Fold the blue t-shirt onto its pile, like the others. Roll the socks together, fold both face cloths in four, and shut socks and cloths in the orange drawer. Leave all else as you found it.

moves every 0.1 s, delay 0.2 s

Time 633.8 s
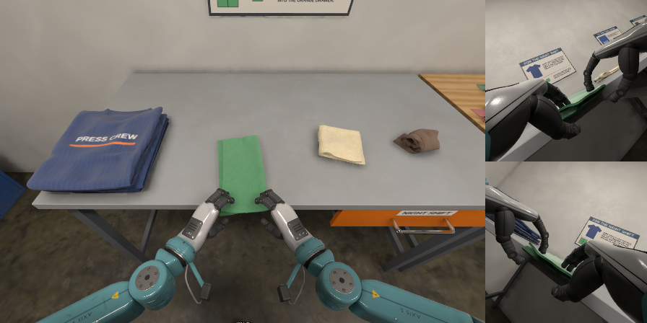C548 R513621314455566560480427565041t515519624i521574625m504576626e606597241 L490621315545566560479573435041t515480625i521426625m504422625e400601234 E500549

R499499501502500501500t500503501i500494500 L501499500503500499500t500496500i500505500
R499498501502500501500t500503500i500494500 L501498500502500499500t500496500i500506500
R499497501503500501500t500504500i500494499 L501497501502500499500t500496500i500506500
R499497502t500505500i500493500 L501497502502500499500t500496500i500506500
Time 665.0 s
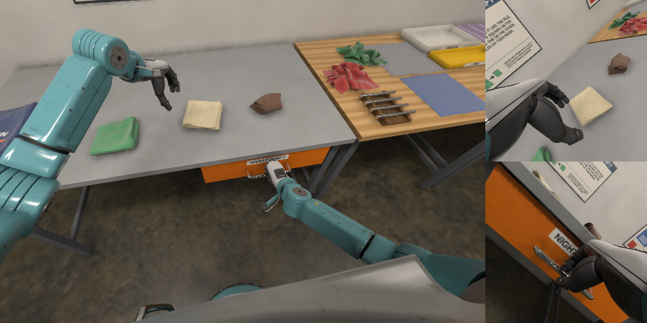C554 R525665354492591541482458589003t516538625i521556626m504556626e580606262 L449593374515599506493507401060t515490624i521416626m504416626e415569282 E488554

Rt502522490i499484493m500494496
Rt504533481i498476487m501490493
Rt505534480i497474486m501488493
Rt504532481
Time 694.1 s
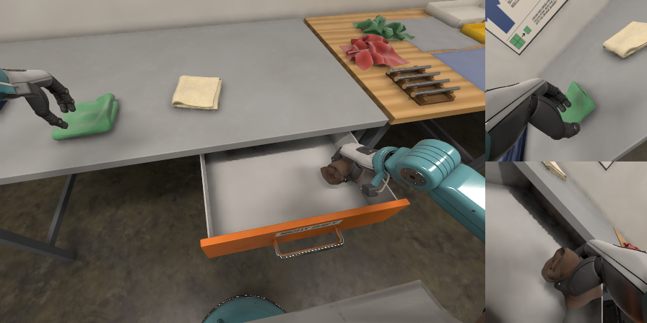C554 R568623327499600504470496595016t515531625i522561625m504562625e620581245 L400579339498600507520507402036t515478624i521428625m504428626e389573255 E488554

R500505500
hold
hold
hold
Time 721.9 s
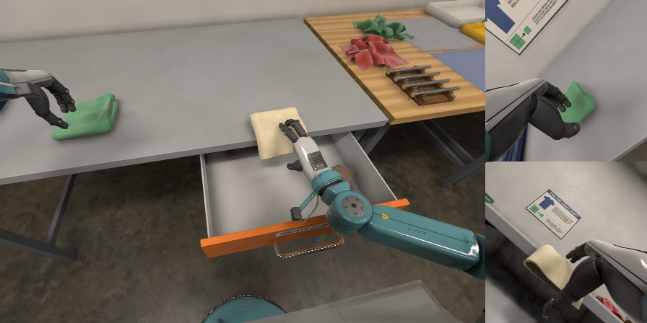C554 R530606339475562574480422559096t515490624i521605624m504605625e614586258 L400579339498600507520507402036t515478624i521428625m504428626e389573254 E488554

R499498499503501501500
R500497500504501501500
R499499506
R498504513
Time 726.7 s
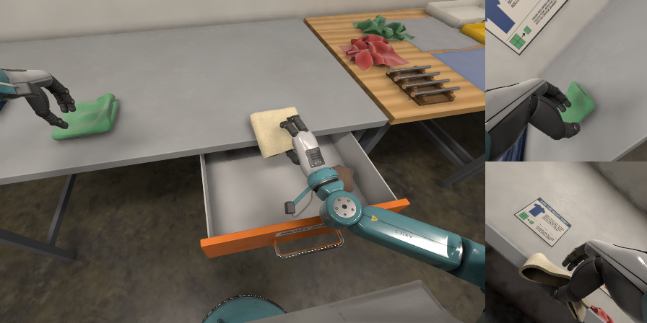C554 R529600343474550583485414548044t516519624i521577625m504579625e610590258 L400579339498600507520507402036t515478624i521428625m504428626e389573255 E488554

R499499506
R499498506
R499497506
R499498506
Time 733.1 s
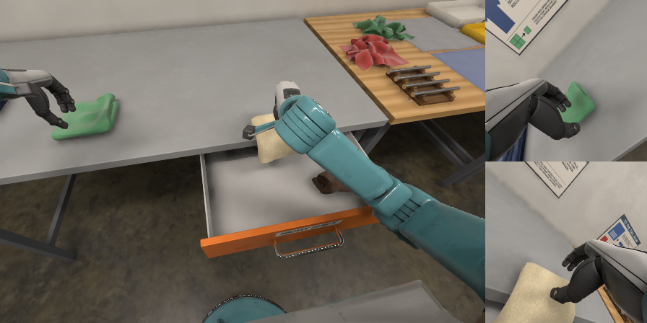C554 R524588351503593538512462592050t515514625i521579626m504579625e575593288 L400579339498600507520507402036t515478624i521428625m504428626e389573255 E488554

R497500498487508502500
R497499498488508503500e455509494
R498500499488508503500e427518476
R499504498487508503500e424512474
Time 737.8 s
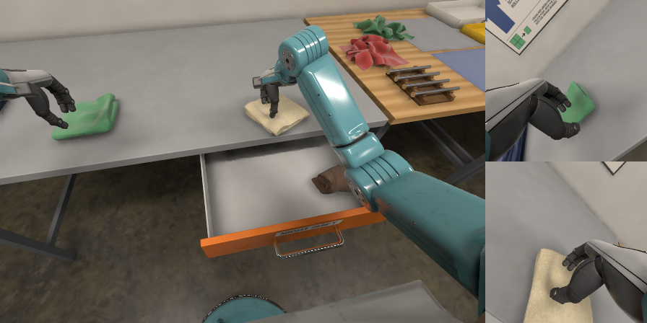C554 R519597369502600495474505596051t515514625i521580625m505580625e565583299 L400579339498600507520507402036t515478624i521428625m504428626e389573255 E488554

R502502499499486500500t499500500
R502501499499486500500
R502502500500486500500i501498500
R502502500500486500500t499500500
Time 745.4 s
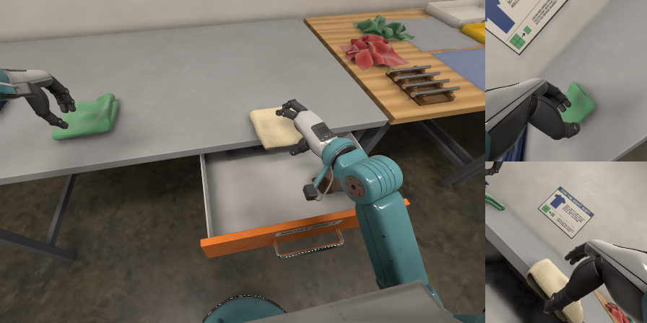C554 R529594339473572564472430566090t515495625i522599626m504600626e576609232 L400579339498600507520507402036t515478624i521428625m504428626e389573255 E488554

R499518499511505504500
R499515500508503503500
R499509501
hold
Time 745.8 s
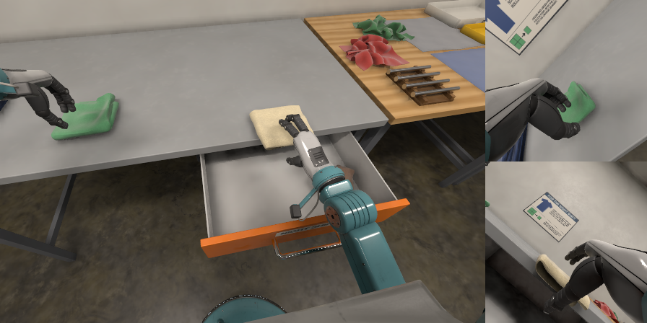C554 R529601338475558577482419555090t515495625i522599626m504600626e570608222 L400579339498600507520507402036t515478624i521428625m504428626e389573255 E488554

R500500500500500500500
hold
hold
Re505500502
Re511499504
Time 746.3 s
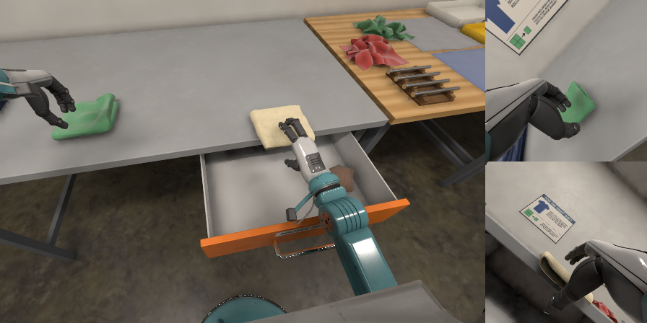C554 R529603338475556579483417554090t515495625i522599626m504600626e570608221 L400579339498600507520507402036t515478624i521428625m504428626e389573255 E488554

Re514499505
Re515498506
Re516498506
Re517498507
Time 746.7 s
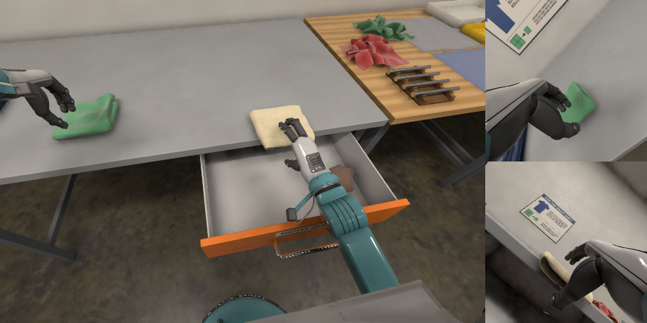C554 R529603338475556579483417554090t515495625i522599626m504600626e575607223 L400579339498600507520507402036t515478624i521428625m504428626e389573255 E488554

Re519497509
Re522496511
Re525494514
Re529492517
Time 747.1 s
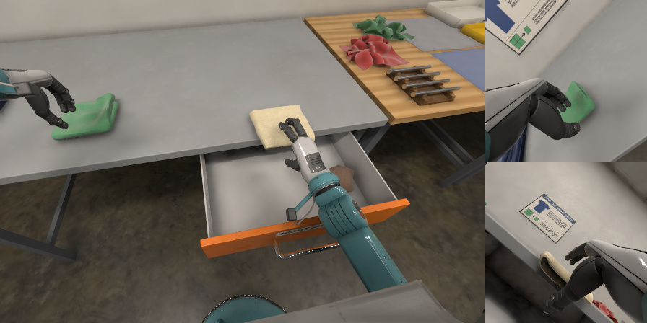C554 R529603338475556579483417554090t515495625i522599626m504600626e583606227 L400579339498600507520507402036t515478624i521428625m504428626e389573255 E488554

Re532489522
Re534486527
Re535483532
R499500500e534479536
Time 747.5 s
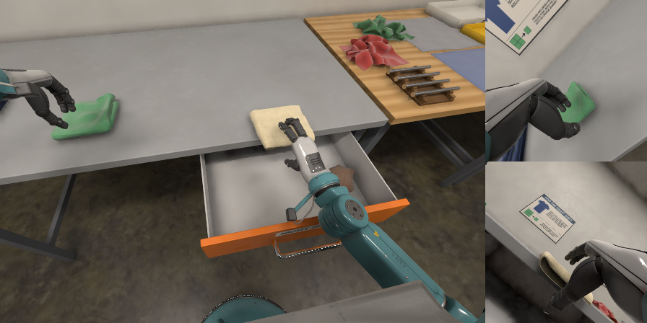C554 R529603338475556579483417554090t515495625i522599626m504600626e592603233 L400579339498600507520507402036t515478624i521428625m504428626e389573255 E488554

Re531476539
Re526475540
Re521474539
Re516474538
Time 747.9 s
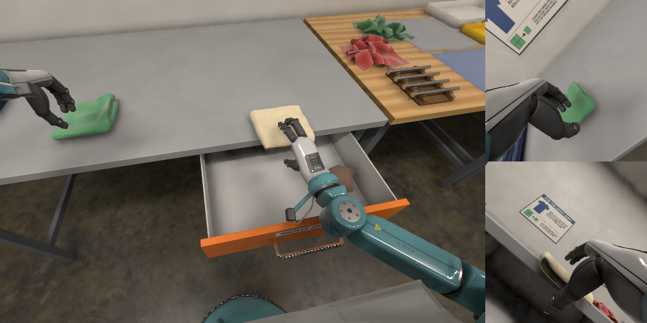C554 R529603338475556579483417553090t515495625i522599626m504600626e609592252 L400579339498600507520507402036t515478624i521428625m504428626e389573255 E488554

R501500500e511477532
Re506487518
hold
hold
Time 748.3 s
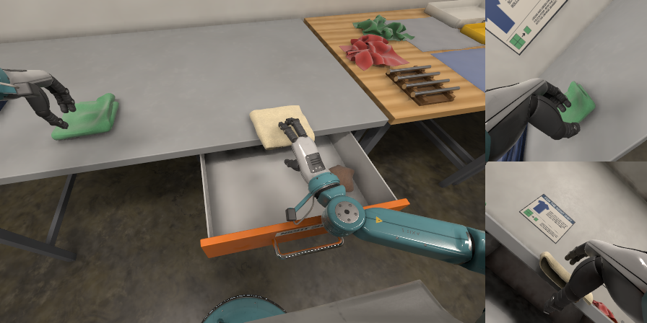C554 R529603338475556579483417553090t515495625i522599626m504600626e614584264 L400579339498600507520507402036t515478624i521428625m504428626e389573254 E488554

hold
R500500501
R498501504501500500500
R495501509
R495501513
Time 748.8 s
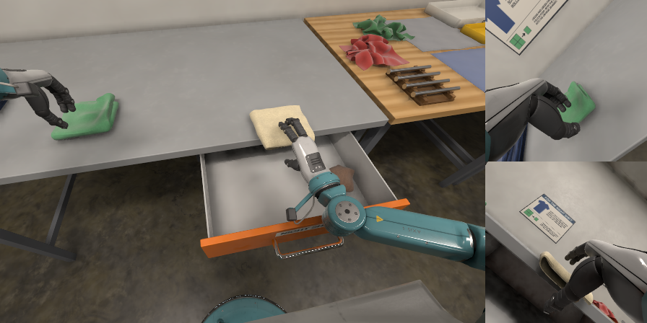C554 R529603339475556579483417554090t515495625i522599626m504600626e614584264 L400579339498600507520507402036t515478624i521428625m504428626e389573255 E488554

R496501516
R497501516
R497500516
R497499513
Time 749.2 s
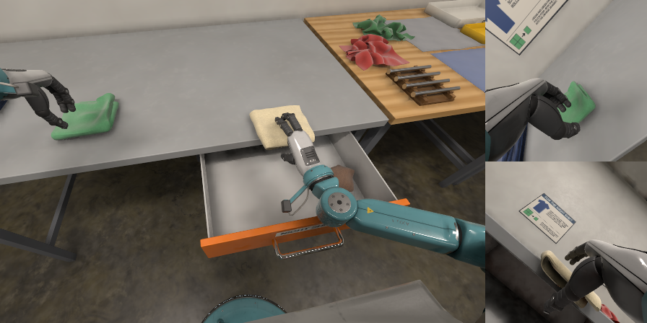C554 R527603345475555579483417553090t515495625i522599626m504600626e611585266 L400579339498600507520507402036t515478624i521428625m504428626e389573255 E488554

R498498509
R500499504
R500499501
hold
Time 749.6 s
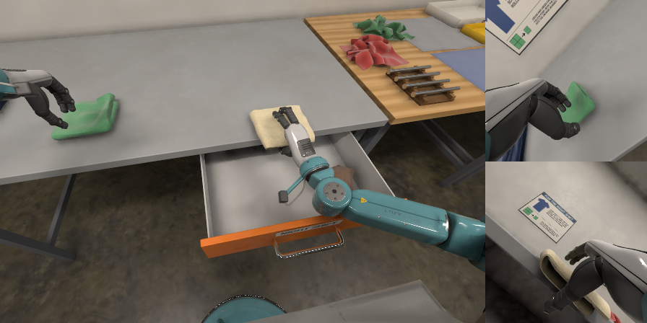C554 R526603349475556579483417553090t515495625i522599626m504600626e609586269 L400579339498600507520507402036t515478624i521428625m504428626e389573254 E488554

hold
R500499501t500501500i500498500m500498500
R500498501t500503500i500495500m500496500
R500497500m500496500
R501497498501500500500t500503500i500496500m500496500
R501498498t500503500i500496500m500496500
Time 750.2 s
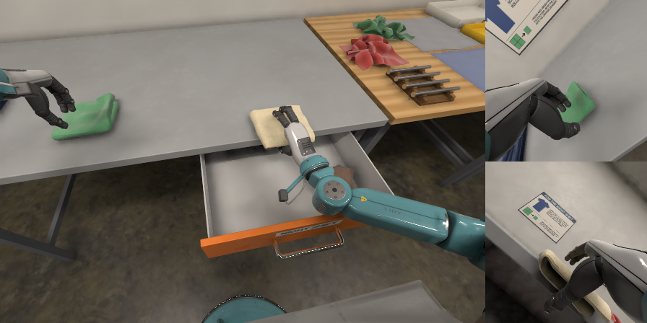C554 R526602350475556579483417553085t515497625i521596626m504597626e609586269 L400579339498600507520507402036t515478624i521428625m504428626e389573254 E488554

R501498498501500501500i500496500m500495500
R500497498t500502500i500496500m500495500
R500497498t500502500i500496500m500495500e502497502
R501497498i500496500m500495500
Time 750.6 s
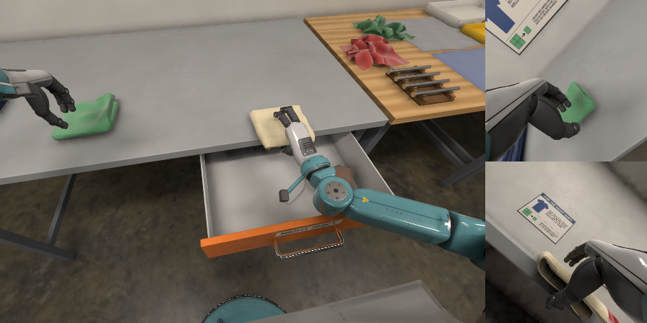C554 R526601349475554580484416552076t515500625i521591626m504592626e609586268 L400579339498600507520507402036t515478624i521428625m504428626e389573254 E488554

R501497498501500500500t500502500i500496500m500495500
R501497498i500496500m500495500
R500498498501500500500t500502500i500496500m500495500
R501498498502500501500i500495500m500495500
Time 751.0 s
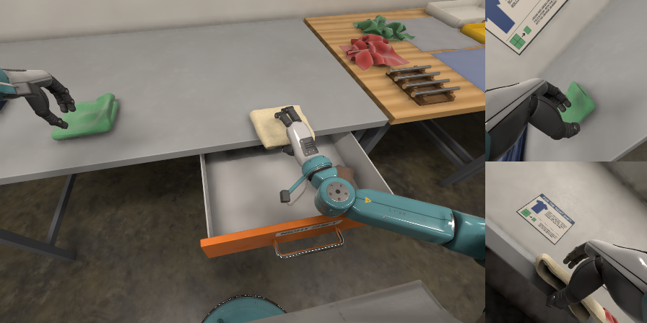C554 R527600348475554581484416551068t515502625i521586626m504585626e610585269 L400579339498600507520507402036t515478624i521428625m504428626e389573255 E488554

R501497498502500501500t500502500i500495500m500495500
R501497498502500500500i500495500m500495500
R500497498502500500500i500495500m500494500
R500498497502500501500t500502500i500495500m500494500
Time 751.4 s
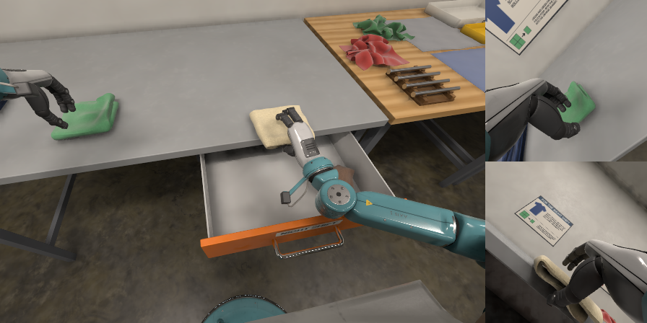C554 R527598347474551582485414549060t515504625i521580626m504579626e610585268 L400579339498600507520507402036t515478624i521428625m504428626e389573255 E488554

R501498497503500501500i500495500m500494500
R501497498503500501500i500494500m500494500
R501497499502500501500t500502500i500494500m500494500
R500498498502500501500t500503500i500494500m500494500
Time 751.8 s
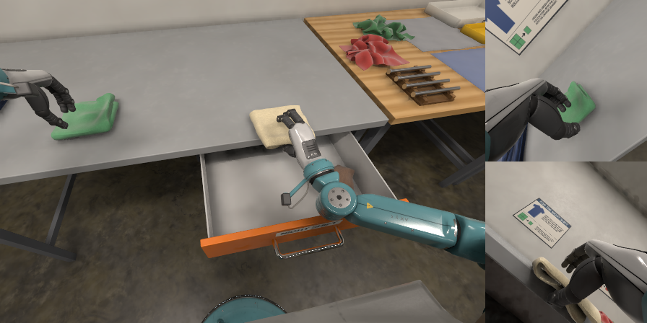C554 R527598346474549583485413546053t515506625i521574626m504573626e611585267 L400579339498600507520507402036t515478624i521428625m504428626e389573255 E488554

R500498498502500500500i500494500m500494500
R501498498502500500500t500503500i500494500m500494500
R501497498502500501500t500504500i500494500m500494500
R501498498502500501500t500504500i500494500m500494500
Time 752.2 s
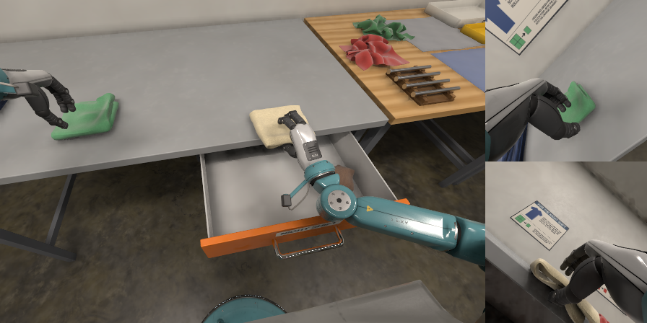C554 R527596345473546585486411544043t515508625i521567626m504565626e611585267 L400579339498600507520507402036t515478624i521428625m504428626e389573255 E488554

R500499499503500501500t500507500i500494500m500494500
Rt500508499i500494499m500494499
R500500499502500501500t500509499i500494499m500494499
Rt500509500i500494500m500494500
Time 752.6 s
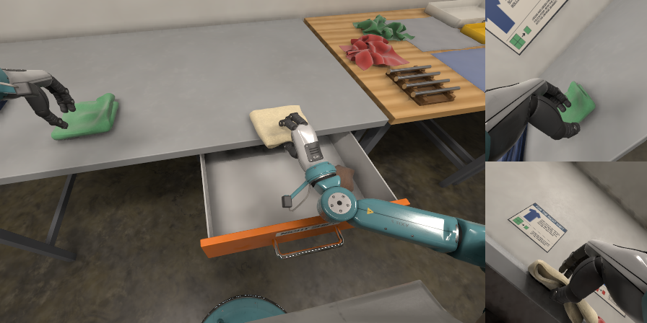C554 R527595345473542587487409540028t516514625i521559626m504557626e611586266 L400579339498600507520507402036t515478624i521428625m504428626e389573255 E488554

hold
R500499500t500507500i500495500m500495500
Rt499508500i500494499
Rt500509499i500494498m500496499
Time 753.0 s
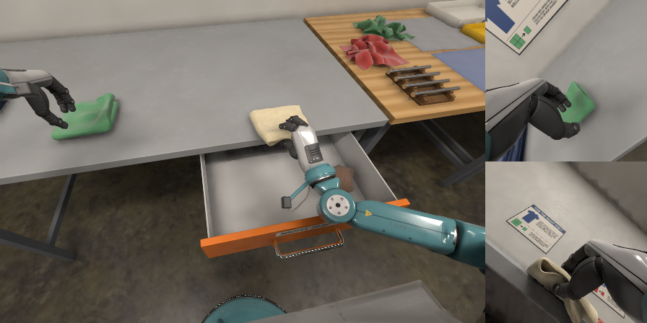C554 R528595345472541587488409539014t516523625i521553626m504551626e611586266 L400579339498600507520507402036t515478624i521428625m504428626e389573255 E488554

R501500499t500505499i499497499m500498499
Rt501520495i498488495m500492496
Rt503533488i497479490m501487493
Rt505543480i496472484m502484490
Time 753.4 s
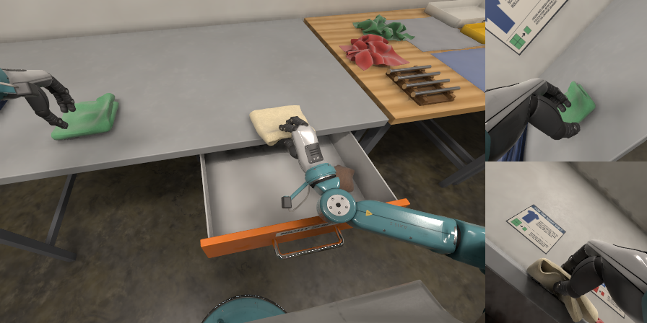C554 R528595344472541587488409539010t515526625i521551626m504550627e611586265 L400579339498600507520507402036t515478624i521428625m504428626e389573254 E488554

hold
hold
Rt505542481
Rt505542480i496472484
hold
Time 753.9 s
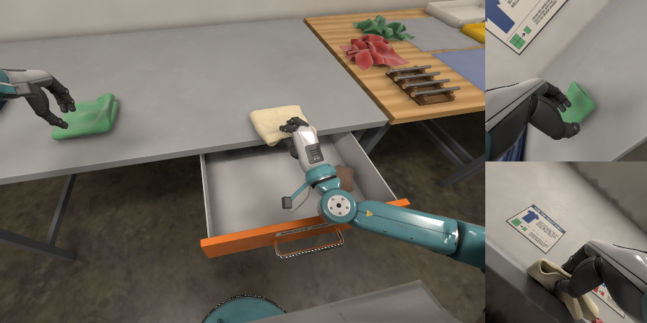C554 R528595344472541587488409539005t515529624i521549625m504549626e611586266 L400579339498600507520507402036t515478624i521428625m504428626e389573255 E488554

hold
Ri496472484
R500500499499500499500
R500500497496501499500
R501501494493501498500
R501503492491501497500
R501505490490501497500
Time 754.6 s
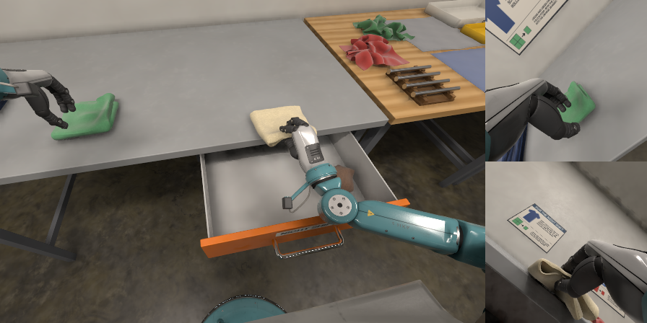C554 R528595343474545586487410543005t515529624i521549625m504549626e612585265 L400579339498600507520507402036t515478624i521428625m504428626e389573254 E488554

R501507490490501497500
R501508490490501497500m502485491
R501509490490501497500
R502511491491501497500e503495502
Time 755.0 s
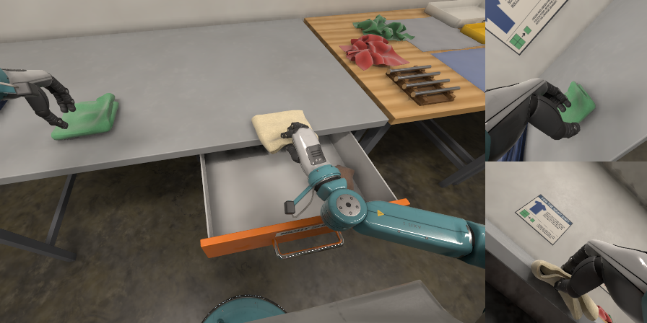C554 R529598339477557579484418555005t515528625i521549625m504548626e613584265 L400579339498600507520507402036t515478624i521428625m504428626e389573255 E488554

R502512491491500498500
R502512492491501498500
R501513492491501497500t506544480
R501513493491500497500
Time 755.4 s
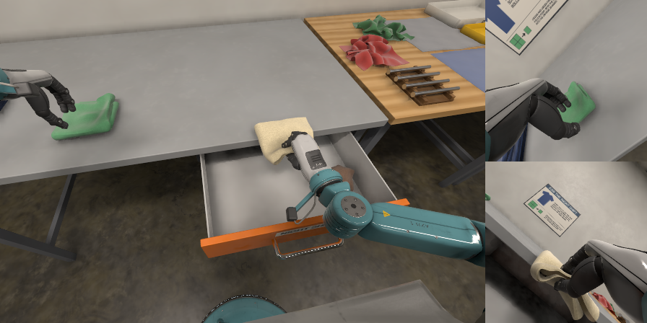C554 R529603335480568570482427566005t514528625i521548625m503548626e614582265 L400579339498600507520507402036t515478624i521428625m504428626e389573255 E488554

R501512494491500498500
R501512494490500498500
R501513495490500497500t506544479
R501512496491500497500
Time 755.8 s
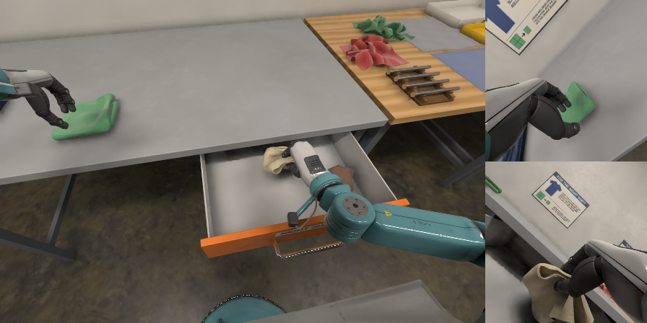C554 R530609332483578561480437575005t515528625i521548625m503548626e614582265 L400579339498600507520507402036t515478624i521428625m504428626e389573255 E488554

R501509497493500498500
R500505498
hold
R500501500499500500500
